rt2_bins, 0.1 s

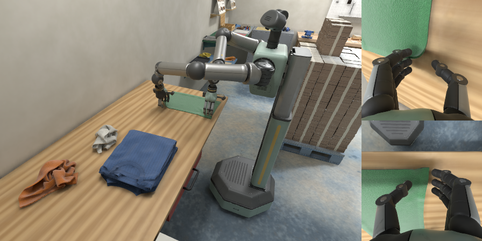R 342 186 906, -1 8 -100, -8 99 8, 42, tips 0 -30 145, 23 29 147, 0 29 146, -23 29 146. L 676 212 903, 2 -37 -93, -6 93 -37, 42, tips 0 31 145, 23 -29 146, 0 -29 146, -23 -29 147. Base. Camera 72 1392 1635, 31 -77 -55, -92 -39 3

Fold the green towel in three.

0 129 129 136 124 127 128 171 128 128 128 128 128 128 128 128 128 128 128 128 128 129 136 133 127 125 170 128 128 128 128 127 128 128 127 128 128 128 128 128 128 128
